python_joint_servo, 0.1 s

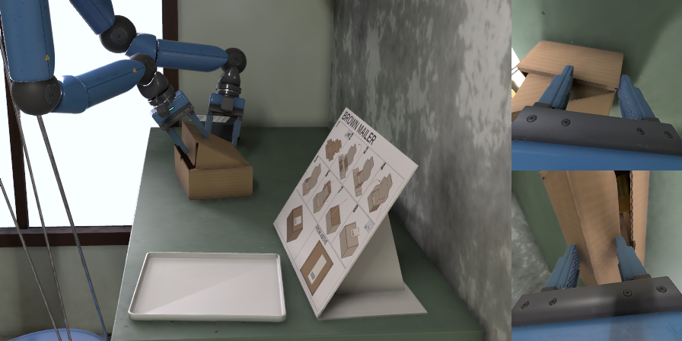R joints -43 -4 101 -24 -72 -45, 449 11 119, 57 0 -82, -82 0 -57, 53. L joints 1 28 54 20 -96 -98, 543 144 78, -22 -35 -91, 97 -16 -18, 65. Torso joints 777. Base. Camera 160 -1714 593, 24 92 -30, 97 -25 2
right.servo_j([-0.753, -0.066, 1.768, -0.422, -1.263, -0.781])
right.gripper.move(0.053)
left.servo_j([0.013, 0.492, 0.948, 0.354, -1.678, -1.713])
left.gripper.move(0.065)
torso.move(0.777)
base.move(0.000, 0.000, 0.000)

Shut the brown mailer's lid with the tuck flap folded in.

right.servo_j([-0.780, -0.097, 1.758, -0.481, -1.202, -0.723])
right.gripper.move(0.052)
left.servo_j([0.010, 0.482, 0.950, 0.350, -1.666, -1.716])
